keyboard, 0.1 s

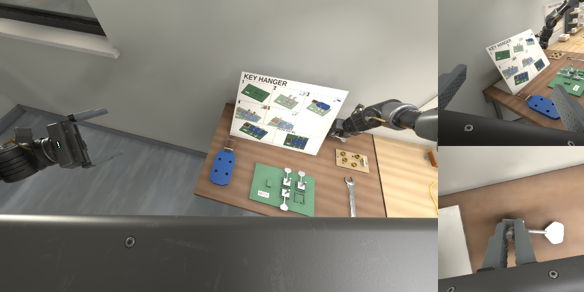R 568 710 488, 10 92 38, 97 0 -26, 10. L -292 388 266, 89 7 46, 40 39 -83, 110. Base. Camera 744, 0 87 50, 100 0 0

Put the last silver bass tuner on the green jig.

R> d1 r16 s3 x10
